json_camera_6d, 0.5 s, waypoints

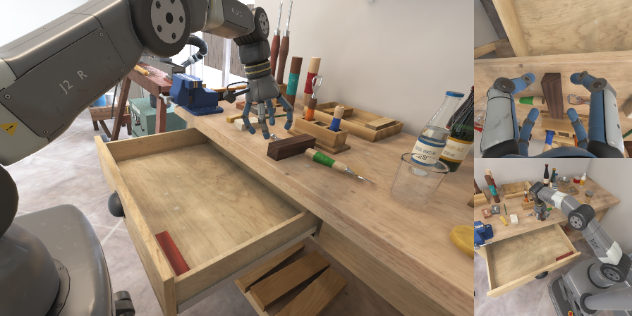R 82 -77 615, 24 88 42, 27 -47 84, 74, tips 0 -44 123, 43 0 123, 0 43 123, -43 0 123. Camera 1177, 7 -88 -47
{"arm": {"position": [0.082, -0.077, 0.615], "rotation": [-0.934, 0.086, 0.346, 0.267, -0.475, 0.839], "gripper": 0.074, "thumb": [0.000, -0.044, 0.123], "index": [0.043, 0.000, 0.123], "middle": [0.000, 0.043, 0.123], "ring": [-0.043, 0.000, 0.123]}}

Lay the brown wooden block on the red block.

{"arm": {"position": [0.093, -0.082, 0.621], "rotation": [-0.949, 0.105, 0.296, 0.205, -0.506, 0.838], "gripper": 0.075, "thumb": [0.000, -0.044, 0.123], "index": [0.043, 0.000, 0.123], "middle": [0.000, 0.043, 0.123], "ring": [-0.043, 0.000, 0.123]}}
